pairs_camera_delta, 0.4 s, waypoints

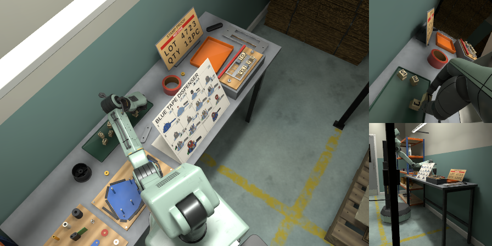R -238 -70 1628, -3 42 91, 71 -63 32, 7, tips 19 37 148, 21 73 150, 8 53 79, -13 49 71. Base. Camera 2296, -2 -50 -87

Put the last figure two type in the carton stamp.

position x=-65 y=+77 z=-44 rotation rx=-0.6 ry=-5.0 rz=-8.9 grip=-7 thumb thumb_x=+1 thumb_y=+12 thumb_z=-3 index index_x=+2 index_y=-12 index_z=-4 middle middle_x=+0 middle_y=+1 middle_z=-3 ring ring_x=+0 ring_y=+1 ring_z=-4 | base forward=+0 left=+0 turn_left=+0.0
